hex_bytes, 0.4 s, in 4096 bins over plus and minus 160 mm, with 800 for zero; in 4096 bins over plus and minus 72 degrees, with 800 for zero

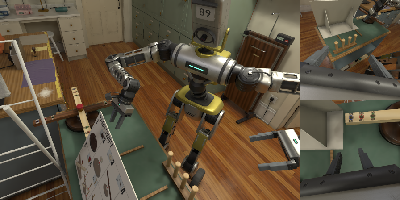R -137 649 611, -37 88 -29, -61 0 79, 45. L 382 498 363, -86 49 15, 21 7 97, 110. Base. Camera 783, 3 63 78, 100 -5 0

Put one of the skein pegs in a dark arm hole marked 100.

6FC4DE8158E28DC69E9FE800800800800800800000800800800
